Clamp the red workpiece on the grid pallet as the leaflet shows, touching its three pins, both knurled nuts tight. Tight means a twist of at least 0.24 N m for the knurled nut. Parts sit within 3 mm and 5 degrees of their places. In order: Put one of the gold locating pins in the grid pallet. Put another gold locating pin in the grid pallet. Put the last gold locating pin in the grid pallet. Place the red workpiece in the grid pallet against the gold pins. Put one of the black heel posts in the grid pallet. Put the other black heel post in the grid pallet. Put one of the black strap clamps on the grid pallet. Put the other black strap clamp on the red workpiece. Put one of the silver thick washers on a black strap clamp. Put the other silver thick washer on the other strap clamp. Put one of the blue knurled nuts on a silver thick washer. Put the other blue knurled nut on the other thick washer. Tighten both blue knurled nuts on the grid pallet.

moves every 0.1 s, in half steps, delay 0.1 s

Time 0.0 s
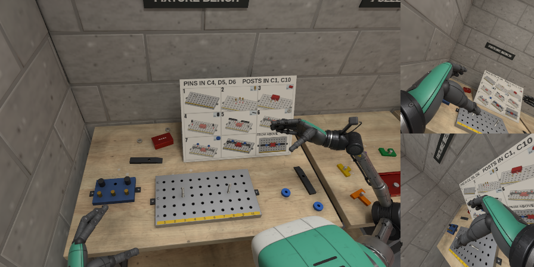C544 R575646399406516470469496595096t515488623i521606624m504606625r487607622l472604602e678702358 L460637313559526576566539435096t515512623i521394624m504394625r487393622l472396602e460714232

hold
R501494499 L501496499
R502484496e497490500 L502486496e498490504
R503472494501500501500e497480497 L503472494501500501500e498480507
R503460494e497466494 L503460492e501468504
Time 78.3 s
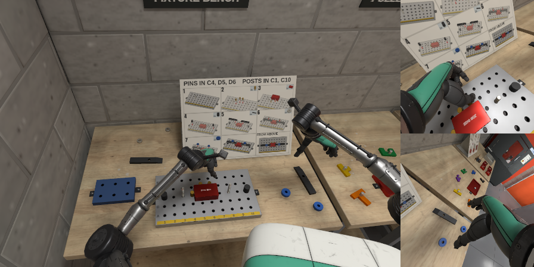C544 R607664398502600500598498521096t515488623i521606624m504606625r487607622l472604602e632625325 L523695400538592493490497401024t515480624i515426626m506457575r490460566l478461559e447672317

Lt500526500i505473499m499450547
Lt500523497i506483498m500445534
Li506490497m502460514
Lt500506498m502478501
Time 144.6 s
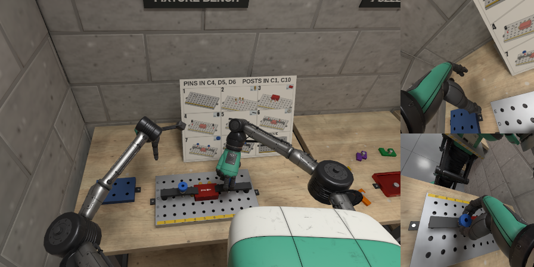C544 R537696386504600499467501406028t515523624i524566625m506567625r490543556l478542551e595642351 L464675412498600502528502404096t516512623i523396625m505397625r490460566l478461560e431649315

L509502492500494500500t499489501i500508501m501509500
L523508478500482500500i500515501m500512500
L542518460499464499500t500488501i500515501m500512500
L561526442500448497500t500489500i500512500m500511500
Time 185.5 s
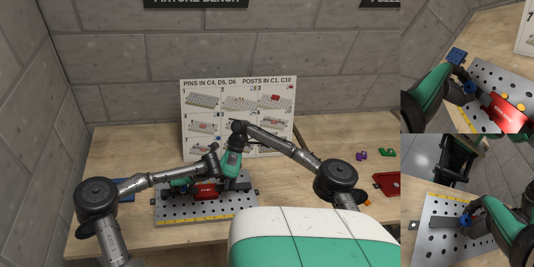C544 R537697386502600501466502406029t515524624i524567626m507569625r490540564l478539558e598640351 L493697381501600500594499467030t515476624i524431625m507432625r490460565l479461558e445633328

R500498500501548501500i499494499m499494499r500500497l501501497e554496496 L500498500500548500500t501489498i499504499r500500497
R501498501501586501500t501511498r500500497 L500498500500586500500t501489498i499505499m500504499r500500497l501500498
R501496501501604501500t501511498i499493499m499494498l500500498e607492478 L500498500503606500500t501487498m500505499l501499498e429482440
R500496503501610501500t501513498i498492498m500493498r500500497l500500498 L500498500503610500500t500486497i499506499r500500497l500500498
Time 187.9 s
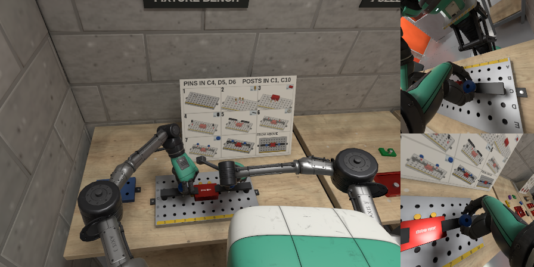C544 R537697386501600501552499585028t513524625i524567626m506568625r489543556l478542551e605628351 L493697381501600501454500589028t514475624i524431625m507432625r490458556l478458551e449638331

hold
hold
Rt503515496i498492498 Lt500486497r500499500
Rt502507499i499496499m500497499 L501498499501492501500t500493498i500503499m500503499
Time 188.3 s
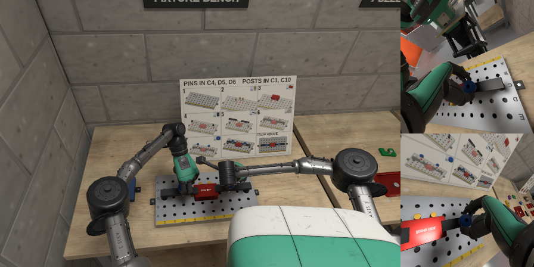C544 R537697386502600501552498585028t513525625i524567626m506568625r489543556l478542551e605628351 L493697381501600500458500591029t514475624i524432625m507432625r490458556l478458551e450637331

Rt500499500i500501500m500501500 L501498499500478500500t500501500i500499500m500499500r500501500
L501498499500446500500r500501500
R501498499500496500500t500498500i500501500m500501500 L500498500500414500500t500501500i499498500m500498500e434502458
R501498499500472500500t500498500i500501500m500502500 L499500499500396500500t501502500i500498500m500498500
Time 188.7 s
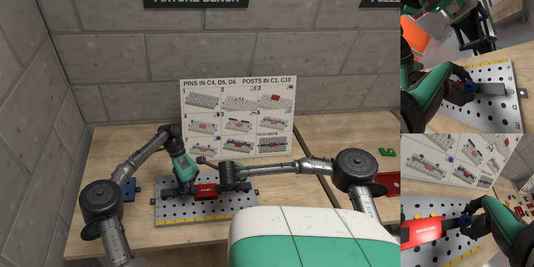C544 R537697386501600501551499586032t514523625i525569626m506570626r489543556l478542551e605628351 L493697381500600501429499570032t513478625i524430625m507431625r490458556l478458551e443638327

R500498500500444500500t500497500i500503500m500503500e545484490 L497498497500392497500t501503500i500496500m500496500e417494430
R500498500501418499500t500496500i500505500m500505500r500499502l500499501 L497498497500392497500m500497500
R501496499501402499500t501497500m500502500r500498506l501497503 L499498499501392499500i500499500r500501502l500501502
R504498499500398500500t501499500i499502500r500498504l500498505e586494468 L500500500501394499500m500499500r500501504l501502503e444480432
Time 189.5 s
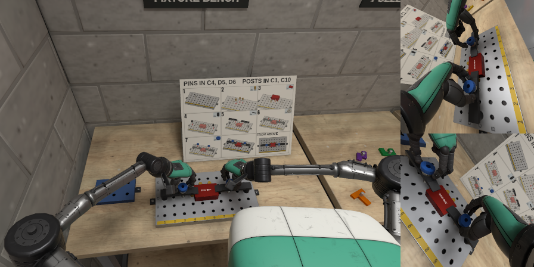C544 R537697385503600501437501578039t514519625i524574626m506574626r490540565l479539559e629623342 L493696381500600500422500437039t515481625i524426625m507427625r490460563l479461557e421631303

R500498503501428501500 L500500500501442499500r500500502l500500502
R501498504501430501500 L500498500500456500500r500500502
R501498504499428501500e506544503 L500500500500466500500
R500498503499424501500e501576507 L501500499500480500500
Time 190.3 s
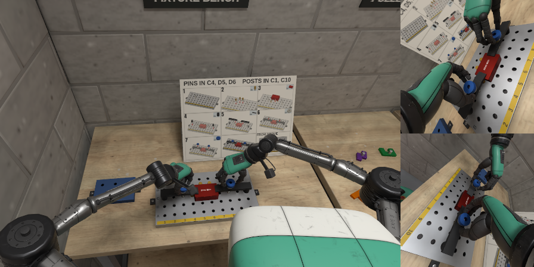C544 R537697386502600501404502472039t514519625i524574626m506574626r490540566l479539559e624640345 L493696381500600501452500413039t515480625i524426625m507427625r490460566l478461559e421629302

R496500498500394500500e404510533
R499502499499394499500
R499502499500392497500e386488523
R497500497500418497500
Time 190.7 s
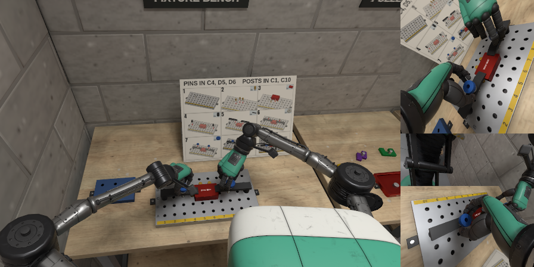C544 R537697385500600501451501413039t514519625i524574626m506574626r490540566l479539559e603641351 L493697381500600500451500413039t515480625i524426625m507427625r490460566l478461559e421629302

hold
R503498500503490497500
hold
hold
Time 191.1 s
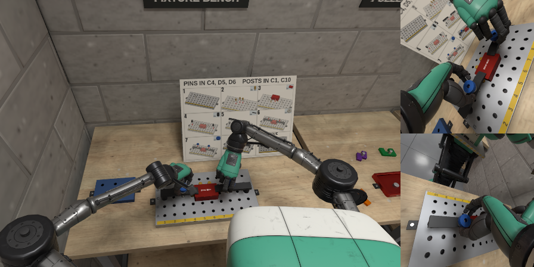C544 R537697385501600501467502406039t514519625i524574626m506574626r490540566l479539559e598640351 L493696381500600500451500413039t515480625i524426625m507427625r490460566l478461559e420629302

Rt501502500i500498500m500499500 Lt500499500
Rt501506500i500493500m500494500 Lt500494500i500504500m500504500
hold
Rt500501500i500493500m501494500 Lt500495500i500504500m500504500
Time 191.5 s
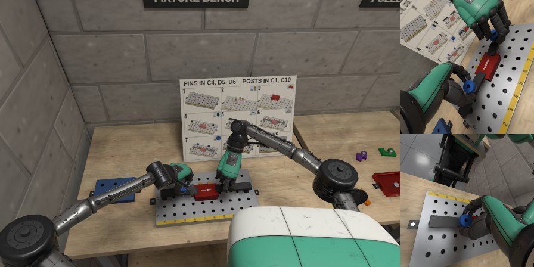C544 R537697386502600502467502406032t515522625i524569626m506569626r490540566l479539559e598640351 L493697381500600500451500413033t515477625i524429625m507429625r490460566l478461559e420629302

Ri500498499m501494499 Lt500500499i500504500m500504500
Rt500504499i500497499m500499499 Li500504500m499500500
Rt501511498i500495499m500497499r500501499l500500499 Lt500496499i500501500m500501500
Rt501517496i499493498m499496498r500500497l500500497 Lt501489499i499502500m500503499r500499498l501500499
R500498500t501518496i499491498m500493498l501500497 Lt501487498i499503499m500504499r500500497l501500497
R500498500500528500500r500500497 Lt501490498
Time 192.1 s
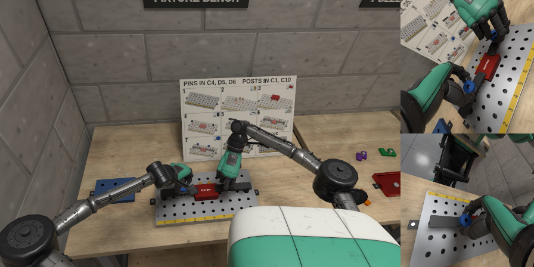C544 R537697386502600502467502406029t515523624i524567626m506568625r490540564l478539557e598640351 L493697381500600500451500413030t515476624i524430626m507431625r490460565l479461559e420629302

R500498503500570500500r500500497l501501498e571500490 Lt501490498i500504499r500500497
R503498503501598501500l501501498 Lm500505498r500500497l500500498
R503496503501608501500t502516496m499493497r500500497l500500498e610492473 Ll500500498
R504496504501610504500r500501497l500500498 Lt501490498i499505499r500500497l500499498
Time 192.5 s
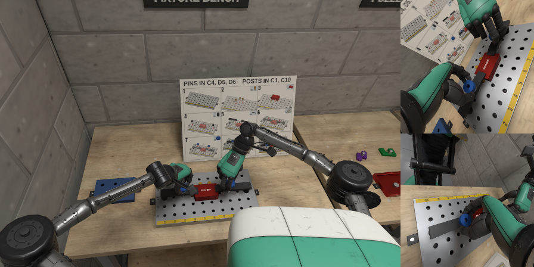C544 R537697386503600501425503434029t514524624i525567626m507568626r490540561l479540555e616640348 L493697381500600500451500413029t515475624i524430625m506431625r490460561l479460556e420629302

R504496504501610504500e591474465 Lt501489498l501499498
R503494503503602503500i498490497m500492497r500501497l500501498 Lr500499497l500499498
R501494504503590503500e546448476 Ll500499498
R501494504503582503500 L500500500500502500500r500499498l500500498
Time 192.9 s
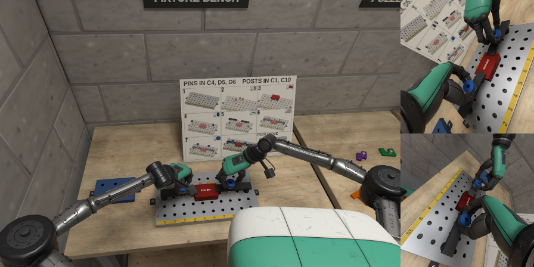C544 R537697386502600501400502504028t515524624i525568626m506568625r490541558l478541552e630633342 L493697381500600500451500413029t515475624i524430625m507431625r490460558l479459553e420629302

R500494503501576501500r500501499l500501499 L500500500500516500500t501488497l500499498
R501494501501574501500 L500500500500530500500r500499499
R501494501501574501500e503486497 L501500501500540500500t501488497m500506498
R500496500501574501500t502515497r500501499 L500500500500554500500
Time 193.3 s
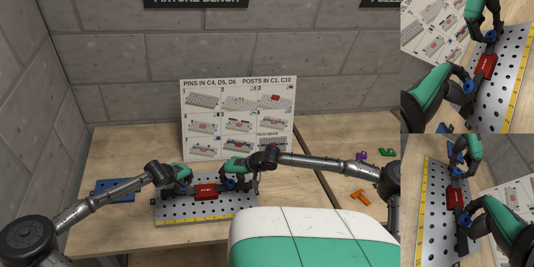C544 R537698386502600501417501556028t516524624i525567626m506568625r490542557l478542551e632626341 L493697381500600500439500421029t515475624i523430625m506431625r490459557l478458551e421629302

R501494501501576501500 L500500500501568501500t500487496i499507498r499499499
R500494503501580501500 L501500501501578501500t500487497
R499496501501590501500 L501500501500590500500r500498499
R500498500499600501500e433500531 L500500500500600500500i500506499
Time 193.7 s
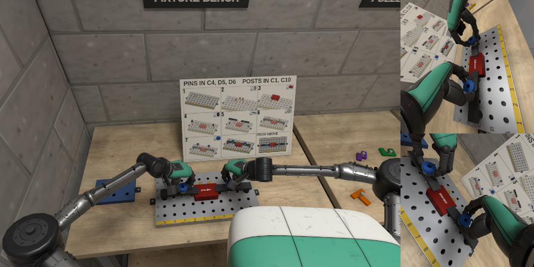C544 R538697386502600501461500592029t516523625i525567626m506567625r490542556l478542551e626628344 L493697381499600500408500460029t516475624i523431625m506431625r490458556l478458551e423634307

R499498501499606501500 L500500500500606500500
R499498501500608500500 L501500499500608500500e563514572
R500498500500610500500i498492498m500495498 L503500500500610500500
R500498500500610500500e409518518 L504500499499610501500
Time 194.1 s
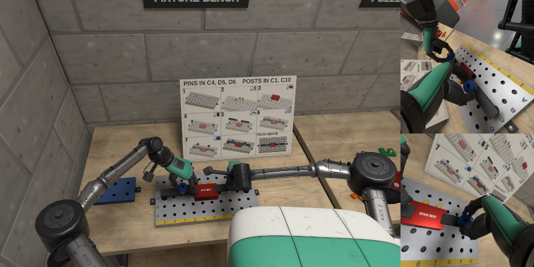C544 R538697386501600501535499594028t514523625i524566625m506566625r490542556l478542551e609630350 L493696381501600501406500534028t517475624i524431625m506431625r490456556l478458551e435637321

R500500500499608499500t505517496e404502512 L503500497500610503500t496487497
R500500500499602499500e414492505 L503500497500604503500
R499500499499566499500t508517496 L503500500500566503500t491486496m500504499
R500500500500526500500 L504500502500528503500t488487496
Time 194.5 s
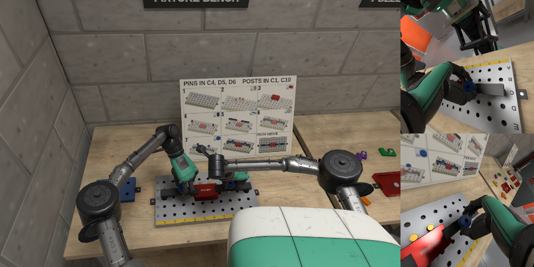C544 R537697387501600502589498546028t512524624i524566626m506568625r490542556l478542551e593630352 L493696381502600501453500588027t523474624i524432625m506432624r490456556l478458551e449638331

hold
L504500499500502503500
R501500499t509516497m500492498
hold
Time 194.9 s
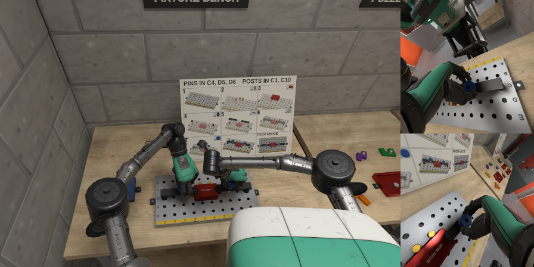C544 R537697387501600502591498542028t512524624i524566626m506568625r490542556l478542551e593631352 L493696381501600500457500590026t523474624i524432625m506432625r490456556l478458551e450638331

Rt507512497i498494498m500494498 Lt491491498i500503499m501504499
R501500499500494500500t502504499i499498499m500498499 L506500500501494501500t497497500i500501500m500501500
R500500500500480500500t499500500i500501500m500501500 L504500502501480501500t500501500i500499500m500499500
R501498501499448499500t499499500i500501500m500502500 L503500500501448501500t499501500i500498500m500498500e462496478
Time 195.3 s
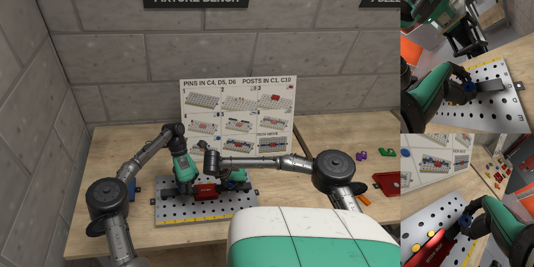C544 R538697386501600502589498545029t513523624i524567625m506568625r490542556l478542551e594630352 L493696381501600500454500589028t524475624i524432625m506432625r490456556l478458551e449638330

R501498501499416499500t499498500i500501500m500502500 L503500500500416500500t499502500i500498500m500498500
R500498500500398500500t499498500i500502500m500502500e574468490 L500500500500398500500t499501500i500498500m500497500
R501498499500400500500t499497499i500506500m500505500r500499501l500499501 L499500499500400500500t500502500i500497500e425496442
R503496497500436500500t501498500i500506500m500503500r500497503l500500503 L499498499500436500500i500498500m500498500
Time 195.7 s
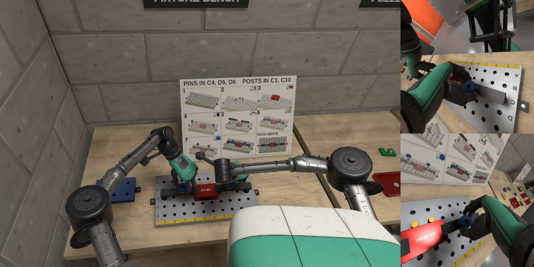C544 R537697387501600501548498588035t513520625i524569626m506571625r490542556l478542551e607624350 L493697381500600501412500548034t523478625i524430625m506429625r490456556l478458551e435638321

R501496499500474500500t502499500m500502500r500498506l501498505 L499496499501474499500
Rt502501500l501499503 Lt498501500i500499500m500499500r500501502l500501501
Rl501498504
Rr500500502 Lt496501500r500500503l500500503
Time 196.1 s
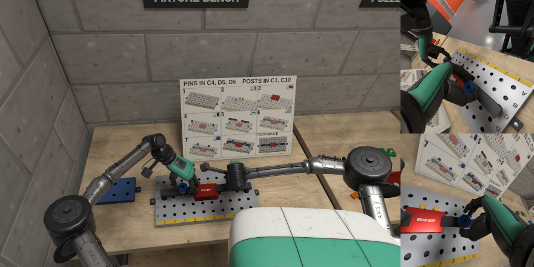C544 R538697386502600501530499596040t514519624i524574626m506574625r490540561l478540555e610624349 L493696381500600501404500529036t522479625i524428625m506427625r490457556l478459551e432637318

Rr500500502l501499503 Lt496501500m500499500r500500504l500501503
Rr500500502l500500502 Lt496501500r500501504l501503504
R501498499r500500502 Lt497501500i499499500r499500504l501502505
Rr500500502l500500501 Lt497500500r500503504l500500503
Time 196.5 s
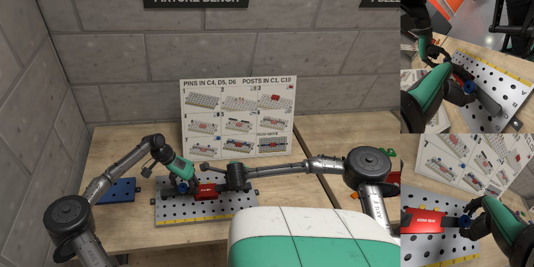C544 R538697386501600501530499595040t514519624i524574626m506574625r490540564l479539559e610624349 L493696381500600501404500529038t517480625i524427625m506426625r490458561l478461555e432637318

Rr500500502 Lt498500500r500502504l500499503
Ll500500502
Lr500500502
Rt501505500i500494500m500495500 Lt500495500i500504500m500504500
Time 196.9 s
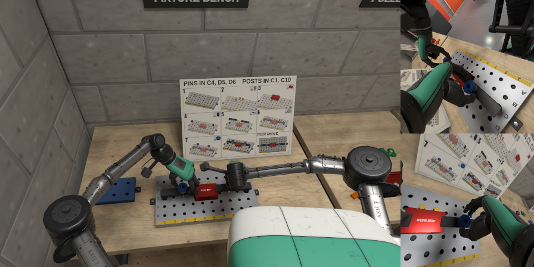C544 R538697386501600501530499595040t514519624i524574626m506574625r490540566l479539559e610624349 L493696381500600501404500529039t515480625i523426625m506426625r490460566l478461559e432637318

hold
Rm500495500 Lt500495500
Rt500499500i499494500m500495500 Lt500500499i500504500m500504500
Ri500494500m500495500 Lm501504500
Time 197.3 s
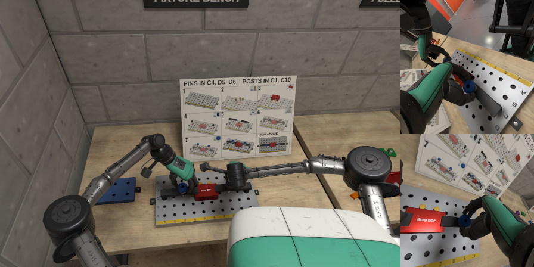C544 R538697386502600501530499595032t515521625i524568626m506568625r490540566l479539559e610624349 L493696381500600501404500529032t515477625i523430625m506430625r490460566l478461559e432637318

Rt500501500i500499500m500499500 Li500501500m501501500
Rt502517497i499495498m500495498r500500499l500500499 Lt501484497i500504499m500504498r500500499l501500499
R500500497t503531491i498489496m499489495r500500497l501500498 Lt502470492i499510497m499510496r500500497l501500497
Rt504540484i497482493m499483492l501500497 Lt504460485i498516495m499516493
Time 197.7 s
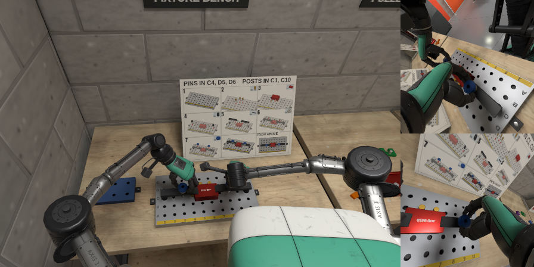C544 R538697386502600501530499595029t515523624i524567625m506567625r490540565l479539559e610624349 L493697381500600501404500529029t515476624i524432625m506432625r490460565l479461558e432637318

Rt504537485r500500497 Lt504463485i498517494r500500497
Rt504538485i497480493m499482492r500500497l501500497 Lt505463485i498518494m499518493r500500497l501499498
Rr500500497 Ll501499498
Rr500500497l500500498 Lr500500497l500499498
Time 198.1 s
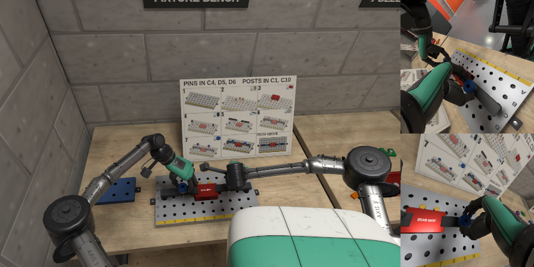C544 R537697386501600501530499595027t515524624i523566625m505566625r490540561l480539555e610624349 L493697381500600501404500529027t514474624i524432625m505432625r490460561l479460555e432637318

Rr500500497l500500498 Lm500517493r500500497l500500498
hold
Rr500501498l500501498 Lr500499497l500499498
R503498500500510500500 L503498497500508500500
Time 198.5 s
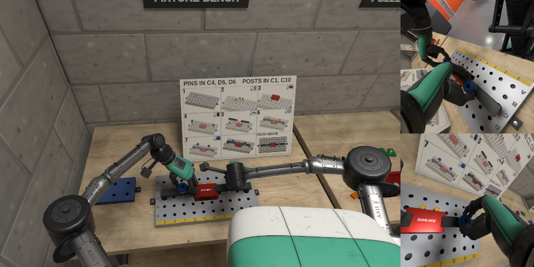C544 R537697386501600501530499595027t515524624i523566625m505566625r491540558l479539553e610624349 L493697381500600501404500530027t514474624i524432625m505432625r490460559l479460553e432637318

R501500499500524500500 L503500497500524500500
R501500499501534501500r499501499l500501499 L503500497500534500500r499499499l500499499
R503500497501538501500 L503498497499538501500
R503500497500540500500 L503500497499540501500
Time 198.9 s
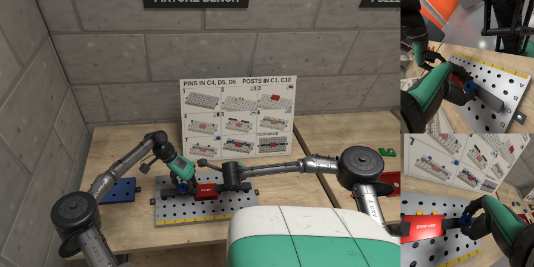C544 R537697387501600501549498587027t511524624i524565625m505567625r490541557l479541552e606625350 L493696381500600501412500548027t519475624i523431625m505434624r490459557l478458552e437638322

R503500497499540499500i498483494m500481492r500501499l500501499 L502500496500540500500t500463485i498519494m500514494r500499499l500500499
R503500497500540500500e467506504 L500498494500540500500e529496522
R503500497500540500500t511537485i497483494r500501499 L500498494499540501500
R504500496500540500500 L502498496499540501500t495464485r500499500
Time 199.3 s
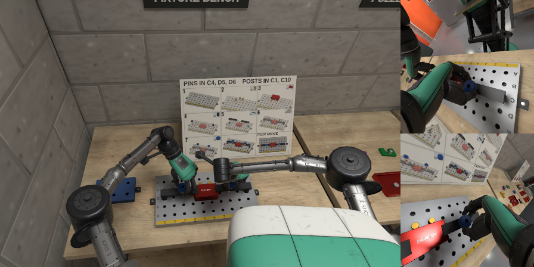C544 R537697387501600501571498570025t508525623i526563625m506567625r490542556l478542551e599627351 L493696381501600501429500571025t523473624i524431625m504435624r490458556l478458551e443638327

R504500496500540500500t514537485r500501499 L500498494500540500500
R502500496500540500500 L500498494500542500500t492465485
R502500496500540500500 L500498494499542501500
R503500494500532500500t516537485m499480491 L499498496499532501500t490465485m502512494
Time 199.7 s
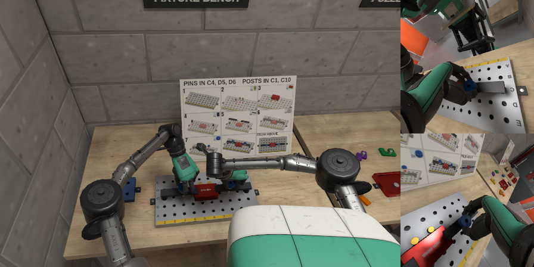C544 R537697387501600502587498548025t507525623i526563625m506567625r490543556l478542551e594630351 L493697381501600501451500587024t524473624i524431625m504436624r490457556l478458551e449638330

R503500494 L499498496499518501500
Lt488465485
Rt518537485i495483494
Lt487465485m502512495
